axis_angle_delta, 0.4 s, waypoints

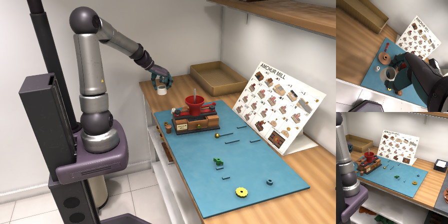R 395 309 185, 1 0 -100, 100 -10 0, 42, tips 15 16 124, 24 73 125, 7 73 125, -10 42 56, -22 42 51. Base. Camera 113 -862 748, 22 83 -51, 96 -28 -5

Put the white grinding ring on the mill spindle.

position: 8.1 -9.8 7.2; rotation: 0.00 0.00 -1.00 29.2; gripper: 2.7; thumb: 0.1 1.5 -0.2; index: -0.1 -0.7 -0.1; middle: 0.0 -0.7 -0.2; ring: 0.0 0.0 0.0; little: 0.1 0.0 0.0
base: 0.0 0.0 0.0
